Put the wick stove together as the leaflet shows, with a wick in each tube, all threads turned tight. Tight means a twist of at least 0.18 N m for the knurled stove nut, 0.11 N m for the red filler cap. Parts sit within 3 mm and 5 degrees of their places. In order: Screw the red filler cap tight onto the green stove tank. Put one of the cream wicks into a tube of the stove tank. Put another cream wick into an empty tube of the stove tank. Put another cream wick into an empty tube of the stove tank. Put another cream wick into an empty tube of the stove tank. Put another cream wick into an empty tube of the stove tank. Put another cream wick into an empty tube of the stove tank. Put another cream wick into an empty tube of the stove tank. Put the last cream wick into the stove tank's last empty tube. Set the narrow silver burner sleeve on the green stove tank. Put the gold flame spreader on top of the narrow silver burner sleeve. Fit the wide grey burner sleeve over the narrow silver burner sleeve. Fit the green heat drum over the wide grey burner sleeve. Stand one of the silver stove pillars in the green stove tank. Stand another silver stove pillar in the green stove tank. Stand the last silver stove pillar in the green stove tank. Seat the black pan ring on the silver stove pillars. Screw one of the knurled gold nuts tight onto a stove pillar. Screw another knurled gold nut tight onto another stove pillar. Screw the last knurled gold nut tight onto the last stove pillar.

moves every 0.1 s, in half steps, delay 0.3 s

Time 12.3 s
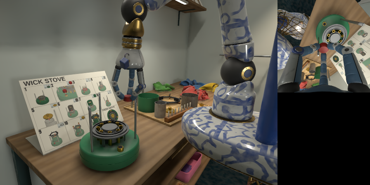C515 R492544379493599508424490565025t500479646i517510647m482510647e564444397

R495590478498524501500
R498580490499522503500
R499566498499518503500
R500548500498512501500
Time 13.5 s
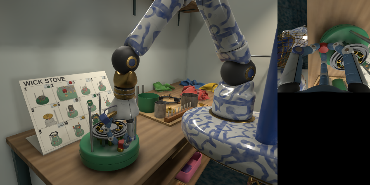C515 R489575369495599509447490584026t500479646i518510647m482511647e545455386

R495506509
R493514518
R491516521
R491514521
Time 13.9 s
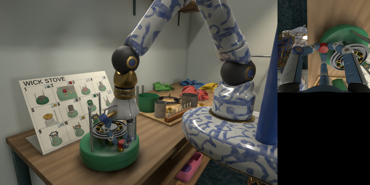C515 R489575370495599509447490584026t500479646i518510647m482510647e545455386

R494512516
R495512509
R498512505501500502500
R497512503t500504498i492498497m508498497
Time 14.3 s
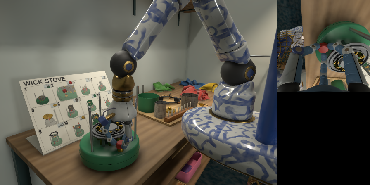C515 R487578374495599509447490584026t500479646i518510647m482510647e542457388

R499512503t500505498i491498496m509498497
R499510503t500506498i490498496m510497496
R499508503
hold
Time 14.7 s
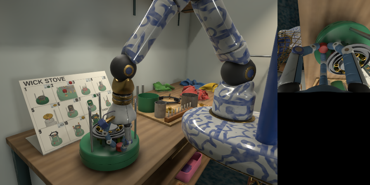C515 R487581374494599509447489584025t500479646i518509647m481510646e541458387

hold
Rt500503499i495499498m505498498
R500508500t500499500i500499500m501500500
R503508497i501500500m499500500
R504508494499500498500t500498500i501501500m499501500
R505508487495500498500t500498500i502501500m498501500
R511508480492500497500t500497500i502501500
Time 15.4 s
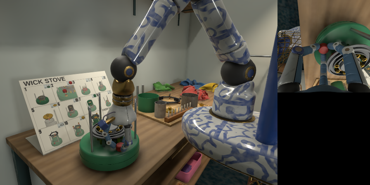C515 R487581374494599509447489584028t500479646i519510647m480510647e541458387

R531506470494500496500t500493500i507504499m495503499
R550502468m496503499
R559500495i504503500m496503500
R555498527m499501500
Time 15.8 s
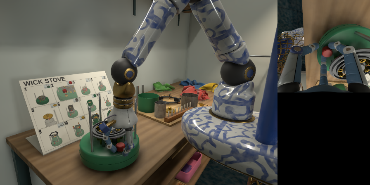C515 R490583370497600506447493584035t500475646i522512647m477512647e541458386

R526498530
R494500516
R474502500i499504500
R468502492i501506501
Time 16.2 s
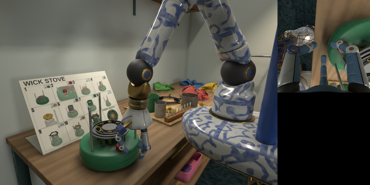C515 R500583371496600505446494584044t500471646i527512647m474515647e546454387

R465502495i504508502
R466502508i504509502
R473500518i503509502
R479500522i503510501
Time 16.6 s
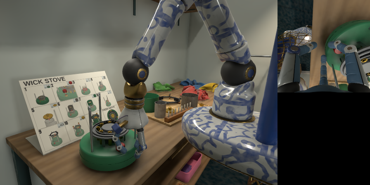C515 R495583370497600505446494584041t500471646i524510646m474515646e543456387

R481500510i500509501
R483500490i496508500
R511500469i496502499
R543500462i497497499
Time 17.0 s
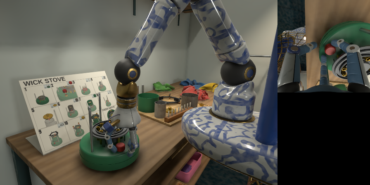C515 R490583373497600505446494584047t500471646i530517647m474515646e540458388

R560498492
R557498526i499496500
R525500528
R494500516
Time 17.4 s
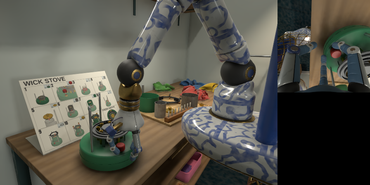C515 R497583368497600506447493584045t500471646i526517647m474515646e544456385

R474500500
R466502492
R464502496i504508502
R466502508i505509502
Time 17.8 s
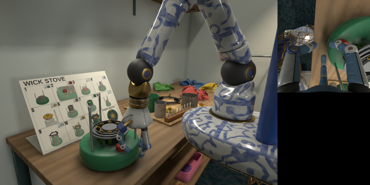C515 R498583371497600505446494584040t500471646i522509645m474515646e545455387

R473500518i504510502
R479500522i503510502
R479500511i500509501
R483500490i496507500
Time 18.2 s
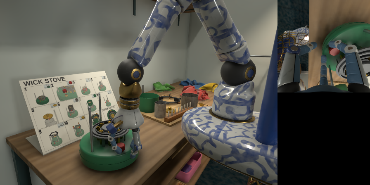C515 R492583371497600505446494584044t500471646i529510646m474515646e542457387

R511500469i496502499
R543500464i497497499
R560498492i498495499
R556498524
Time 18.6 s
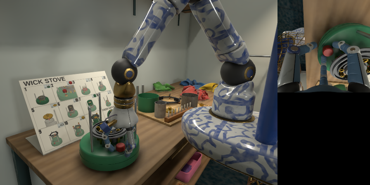C515 R490583370497600505447494584047t500471646i528520647m474515646e541458386

R525500528
R494500516i499500500
R474502500
R468502492i501505501
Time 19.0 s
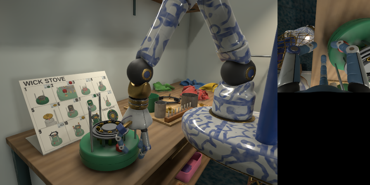C515 R500583371496600505446494584043t500471646i527513646m474515646e546454387

R464502496i505508502
R466502506i506510503
R473500518i505510502
R479500522
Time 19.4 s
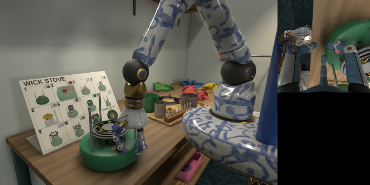C515 R495583370497600505446494584041t500471646i524509645m474515646e543457386

R481500510i500509501
R483500490i496507500
R511500469i496501500
R543500462i497496499
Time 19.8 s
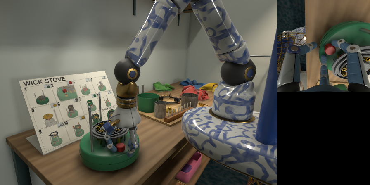C515 R490583373497600505446494584047t500471646i530518647m474515646e541458388

R560498492i497495499
R557498526i499495499
R526500530
R493500514
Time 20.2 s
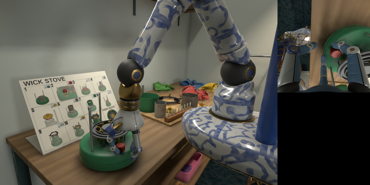C515 R497583368497600506447493584045t500471646i526517647m474515646e544456385

R473500498
R467502490i502506501
R465502495i505508502
R466502508i506510503
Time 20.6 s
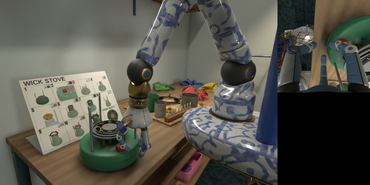C515 R498583371497600505446494584039t500471646i522509644m474515646e545455387

R473500518i504510503
R479500522i504510503
R480500509
R483500490i496507500
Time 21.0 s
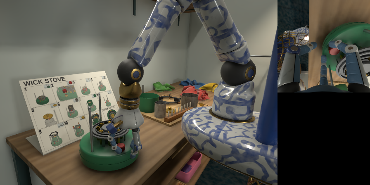C515 R492583372497600505446494584045t500471646i529511647m474515646e542457387

R511500469i496502499
R543500464i497498499
R560500492i497496499
R556500524i499495499
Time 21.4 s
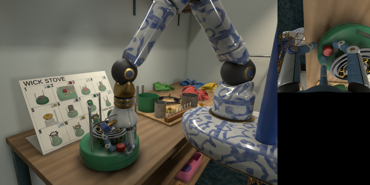C515 R490583370497600505447494584047t500471646i528521648m474515646e541458386

R525500528
R494500516
R474500500
R467500490i502505501
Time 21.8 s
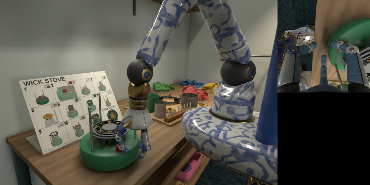C515 R500583371496600505446494584043t500471646i526513646m474515646e546454386

R465500495i505508502
R466502508i506509503
R473502518i505510503
R479500522i504510502
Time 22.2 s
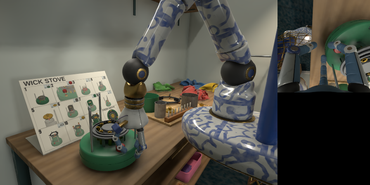C515 R495583370497600505446494584041t500471646i524509645m474515646e543456386

R480500509
R479500491i496507500
R486500487i496501499
Ri497497499
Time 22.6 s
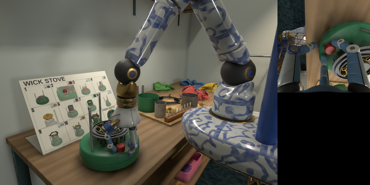C515 R490583373497600505446494584047t500471646i530518648m474515646e541458388

Ri498495499
hold
hold
R525498483501500502500
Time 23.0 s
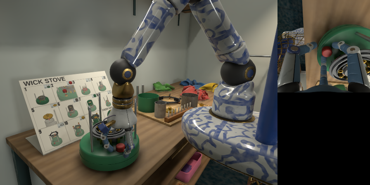C515 R488583372497600505447494584045t500471646i527517647m474515646e540459387

R552496469e527484486
R561496491
R556498524
R525500528
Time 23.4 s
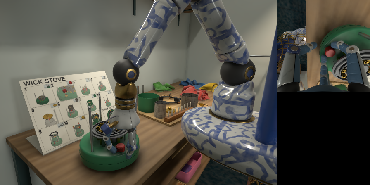C515 R493583368496600506447493584044t500471646i526515646m474515646e543457385

R493500514
R475500498
R467500490
R465502495i506506502
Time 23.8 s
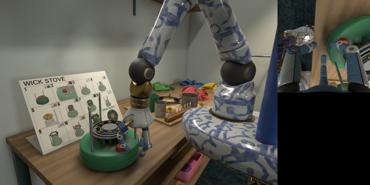C515 R499583372496600506447493584041t500471646i524512645m474515646e546454387

R468502507i507508503
R473502518i507510503
R479502522i506510503
R481502510
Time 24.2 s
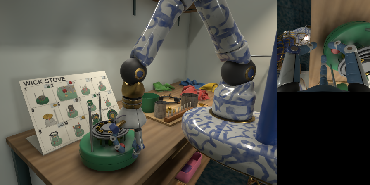C515 R493583371496600506446493584041t500471646i525509645m474515646e543457387

R483500490i497507501
R511498469i496500499
R543500464i496497499
R560500492
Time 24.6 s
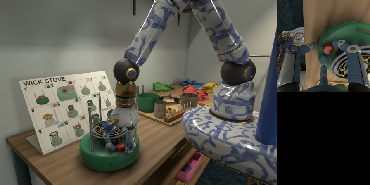C515 R489583372496600506447493584048t500471646i530519648m474515646e540458387

R556498524i498497499
R525498528
R494500516
R475502498
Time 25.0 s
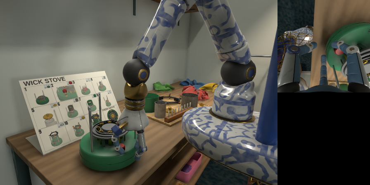C515 R500583370496600506447493584044t500471646i527515647m474515646e546455386

R469500489
R465500495i506507503
R467502505i507508503
R473502518i508510504
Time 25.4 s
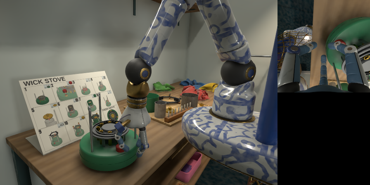C515 R497583371496600506446493584039t500471646i521509644m474515646e545455386

R479502522i508511503
R478502509i507513503
R476502495502500499500i501511501
R485498491503492503500i497504500
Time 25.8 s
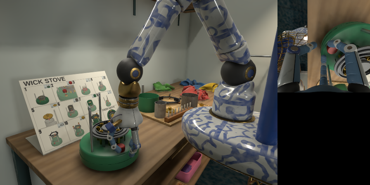C515 R491583372496600506446493584045t500471646i530509647m474515646e542457387

R497500499507484506500i495499499
R502500506508482508500i495496499
R502500504507484506500
hold
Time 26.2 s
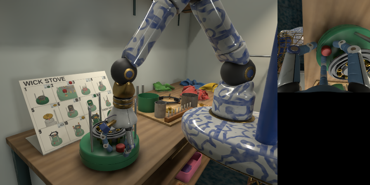C515 R488583372494599508442490581047t500471646i529519648m474515646e541458386

hold
hold
hold
hold
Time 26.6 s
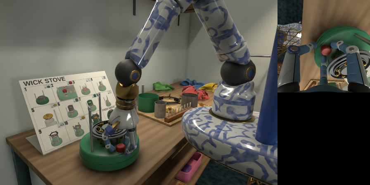C515 R488583373491599511436486576044t500471646i526515647m474515646e542458385

Rt500504501i495497500m505498500
Rt500510501i490494500m510495500
R500500500500498500500t500511500i489494500m510494500
Rt500513500i489494500m510494500
Rt500501499i496498498m504498498
R502500499t500504496i489494493m511494493
Rt500508493i480489487m520490488
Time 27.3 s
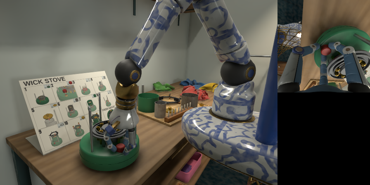C515 R488583373491599511436486575027t500482647i520511648m479511648e542458385

Rt500514492i475487484m524487485
Rt500511494
Rt500509495m523489487
R502496499500504500500m523490487
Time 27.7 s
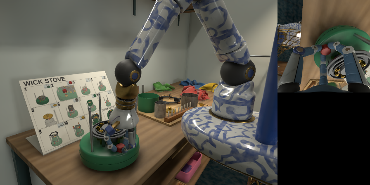C515 R488583373491599511436486575022t500487643i520509646m480509646e542458385

R501496497500510500500
R501496497500514500500m523491487
R501496497500514500500
R501496497500514500500i475490486
R501496497500516500500i475491486m523489487
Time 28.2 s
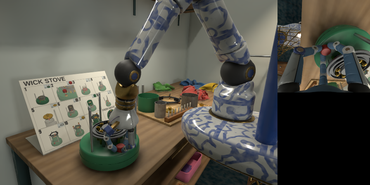C515 R488583373492599511439486578022t500487643i520509646m481509646e542458384

R501496497500516500500i474492486
R499496498500516500500i474493486
R498496496500516500500m521486487
R498496496501516502500i473495486
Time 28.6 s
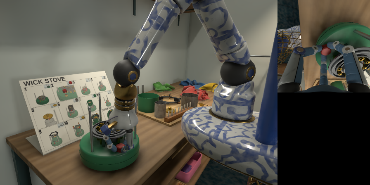C515 R488583373493599512449486585022t500487643i521507646m482511646e542459383

R499496498501514502500t500508496
hold
Ri473496487
Rm521486487
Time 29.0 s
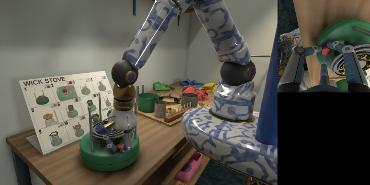C515 R488583373494599513458485590022t500487643i520507646m482511646e542459381

hold
Rt500504498i486496494m511492494
R501494497t500499500i500499500m501500500
Ri501500500m500501500
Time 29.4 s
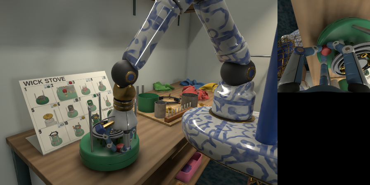C515 R488583373494599513460485590022t500487643i520507646m481511646e542459381

R499492498t500498500i501501500m499500500
R500486500t500498500i501501499m499500499
R501478502t500497500i502501499m499500499
R501474502t500492502i504504500m496502500
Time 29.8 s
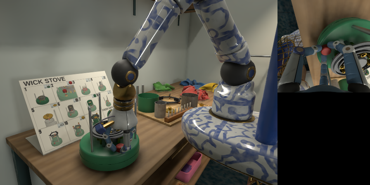C515 R488583373494599513460485591026t500485643i522507646m479513647e542459381

R500474500t500490503i503505501m496502501
R500482500t500491503i502505501
R500492500t500494502
Ri500502500
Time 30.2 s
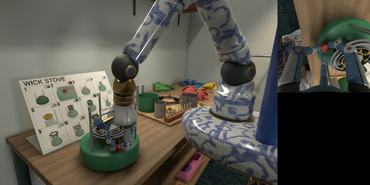C515 R488578373494599513460485591033t500480644i525510646m477513646e545456383

Rt500498500
hold
R501488502499498498500t500505500i496498500m505497500
R503466503t500504500
R513442510498496501500t500504500i496498500
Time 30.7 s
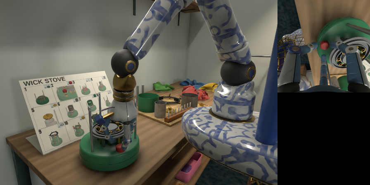C515 R488576372494599513460485591041t500472646i525514646m475514647e545456383

R529424518497492499500t500504500i496498500m505497500
R546422533497490497500t500504500i496498500
R563430545497492497500t500501500i497499499m503498499
R574442556499492498500t500507497i489494496m511494495
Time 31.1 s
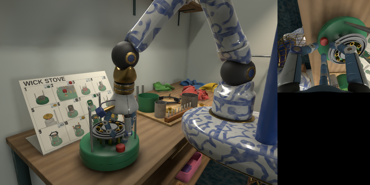C515 R490567374494599512458486590032t500476646i522512646m480512647e553450388

R580454562499490498500t500501500i498499500m503499499
R583466567498490496500t500507498i492495497m509495496
R581476572498492494500t500498502i504502502m495503502
R577484580498492496500
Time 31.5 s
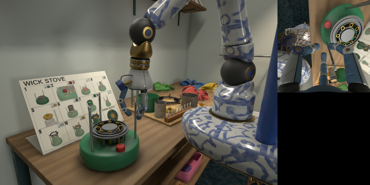C515 R504553384493599509452489587018t500481645i515509645m487508645e573441398

R571490585500490496500
R566494589500490496500
R559498594498492496500
R553502599498492496500
